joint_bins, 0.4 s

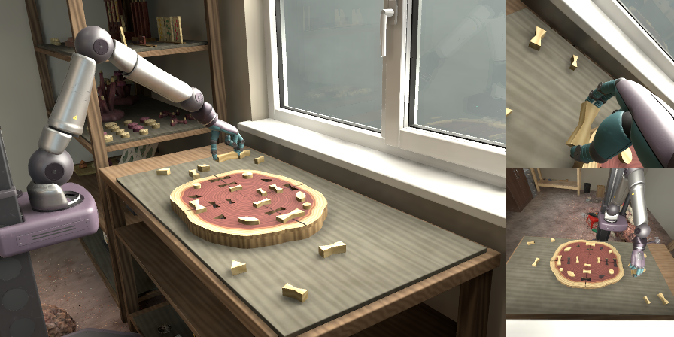R joints 0 28 8 96 -23 20 25, 627 67 96, 0 0 -100, 100 0 0, 67, tips 15 3 124, 24 85 125, 6 85 125, -10 42 56, -22 42 51. Torso joints 517. Base. Camera -97 -1412 582, 46 83 -31, 86 -50 -6

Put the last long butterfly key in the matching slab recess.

152 108 129 161 136 114 116 139 128 128 128 128 128 128 128 128 128 128 128 128 128 128 128 128 128 128 128
